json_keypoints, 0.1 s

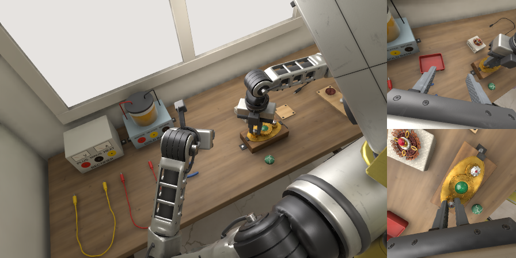R 403 -40 69, 0 0 -100, -77 -64 0, 15. L 425 152 173, 52 -46 -72, -66 -75 1, 66. Base. Camera 4 308 737, 61 -20 -77, -49 -86 -16
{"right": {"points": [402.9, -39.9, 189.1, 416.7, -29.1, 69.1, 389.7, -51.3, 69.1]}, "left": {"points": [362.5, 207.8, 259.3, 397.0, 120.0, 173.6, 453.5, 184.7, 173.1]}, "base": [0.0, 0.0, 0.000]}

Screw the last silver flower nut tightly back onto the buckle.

{"right": {"points": [402.9, -39.6, 189.0, 411.4, -34.2, 69.0, 395.0, -45.6, 69.0]}, "base": [-0.1, 0.0, 0.000]}
